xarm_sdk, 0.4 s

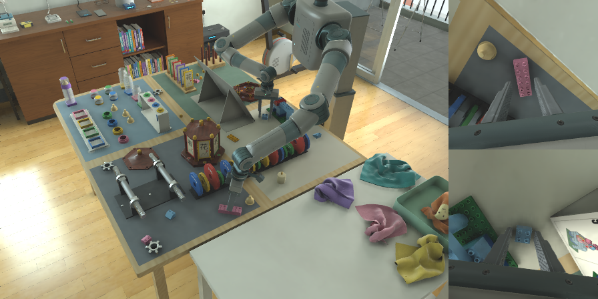R 300 5 801, -1 -1 -100, 89 -45 0, 48. L 696 608 832, 15 -8 -98, 46 89 0, 48. Base. Camera 1037 1637 2024, -22 -74 -64, -96 29 0
right.set_servo_cartesian([300.3, 5.0, 800.5, -179.9, 0.4, 63.1])
right.set_gripper_position(316)
left.set_servo_cartesian([695.9, 607.5, 832.1, -179.9, 10.1, 152.7])
left.set_gripper_position(316)
base.move(0.0, 0.0, 0.0)

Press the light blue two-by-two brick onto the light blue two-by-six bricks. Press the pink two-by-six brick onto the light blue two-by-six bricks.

right.set_servo_cartesian([299.8, 5.3, 799.7, -179.7, 0.0, 62.6])
right.set_gripper_position(2)
left.set_servo_cartesian([695.8, 607.4, 802.4, -180.1, 10.2, 152.7])
base.move(0.0, -0.2, 0.0)
